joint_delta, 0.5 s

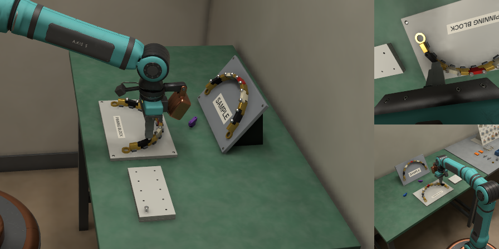R joints -3 -2 108 0 74 -13, 628 30 53, 0 0 -100, -28 96 0, 0. Camera 738 -1436 1027, 0 84 -54, 99 6 9

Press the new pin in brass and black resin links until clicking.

R500499500500501500517
